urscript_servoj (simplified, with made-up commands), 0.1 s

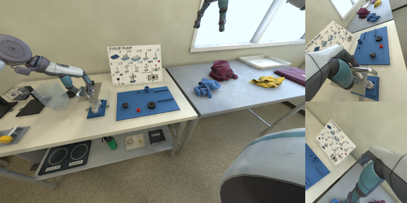R joints 40 99 20 97 98 -82 10, 599 -620 412, 0 0 -100, 100 0 0, 119, tips 21 -14 152, 30 130 154, 6 130 155. L joints 118 39 -80 93 106 -63 -25, 762 27 157, -3 -3 -100, -23 97 -3, 5, tips 20 -46 152, 35 -75 155, 8 -69 153. Torso joints 391. Base. Camera 219 -45 479, 62 -40 -68, -54 -84 0
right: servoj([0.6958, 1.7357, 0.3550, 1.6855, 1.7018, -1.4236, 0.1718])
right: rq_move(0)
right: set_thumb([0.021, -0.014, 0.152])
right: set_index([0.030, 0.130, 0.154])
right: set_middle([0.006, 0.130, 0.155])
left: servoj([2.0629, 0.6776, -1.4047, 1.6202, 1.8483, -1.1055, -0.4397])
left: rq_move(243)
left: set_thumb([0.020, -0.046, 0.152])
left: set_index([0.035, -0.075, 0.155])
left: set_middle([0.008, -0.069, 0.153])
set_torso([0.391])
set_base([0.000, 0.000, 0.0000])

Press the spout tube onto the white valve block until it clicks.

right: servoj([0.6886, 1.7416, 0.3553, 1.6824, 1.7063, -1.4173, 0.1709])
left: servoj([2.0513, 0.6771, -1.4102, 1.6182, 1.8407, -1.0998, -0.4450])
left: rq_move(255)
left: set_thumb([0.026, -0.077, 0.139])
left: set_index([0.030, -0.053, 0.146])
left: set_middle([0.008, -0.061, 0.150])
set_base([0.000, 0.000, 0.0002])
